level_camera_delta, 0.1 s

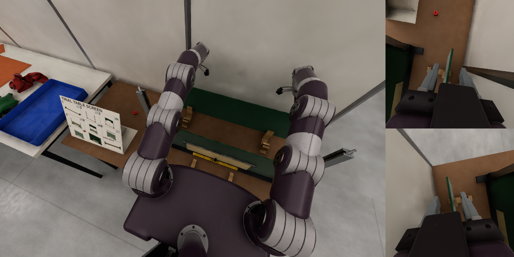R 548 624 464, 42 89 -18, -36 -2 -93, 52. L -59 623 693, -43 89 15, 35 2 94, 52. Base. Camera 1689, 0 87 50, 100 0 0

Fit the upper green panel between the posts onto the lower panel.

R500521500 L500522500 B500500500
